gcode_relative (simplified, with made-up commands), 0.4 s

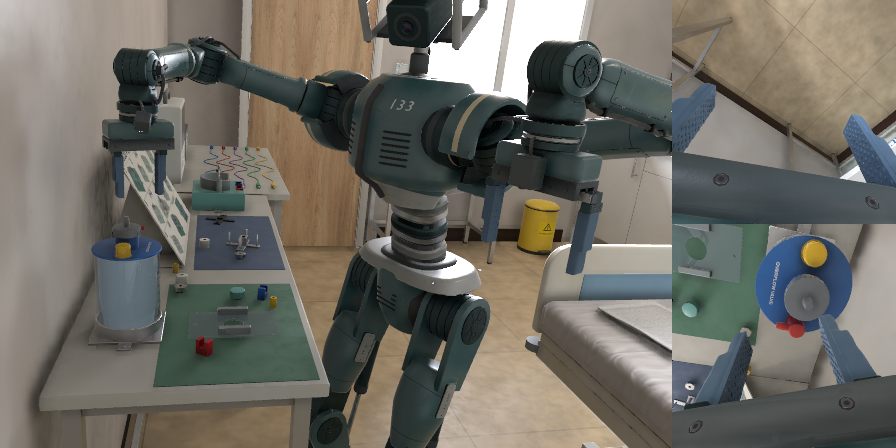R 535 -150 266, 0 0 -100, 100 -3 0, 58. L 279 473 327, 0 1 -100, -1 100 1, 110. Base. Camera 879 849 544, -59 -75 -30, -80 60 8

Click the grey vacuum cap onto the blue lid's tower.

T1 G91 G1 X-87.1 Y-13.4 Z14.2 A-0.2 B0.3 C-0.5 S80.4
